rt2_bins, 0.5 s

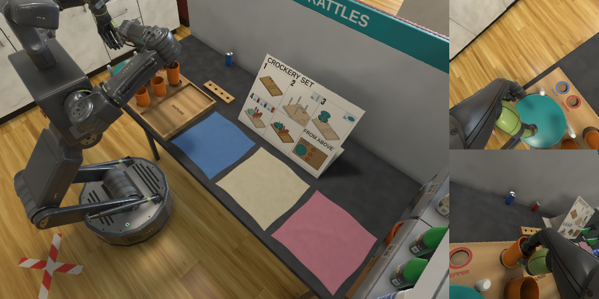R 441 10 925, 3 -3 -100, 84 -55 5, 0, tips 15 39 124, 24 55 125, 8 53 125, -10 43 56, -22 42 51. L 350 228 969, 11 -64 -76, 1 -77 64, 67, tips 15 -6 125, 21 -88 125, 4 -88 125, -12 -88 122, -27 -90 109. Base. Camera -18 -945 1753, 37 44 -82, 77 -64 0

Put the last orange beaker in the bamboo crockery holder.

0 129 128 124 119 121 128 255 128 128 128 128 128 128 128 128 128 128 128 128 128 128 128 128 128 128 128 128 128 78 128 128 128 128 128 128 128 128 128 128 128 128 128 128 128 128 128 128
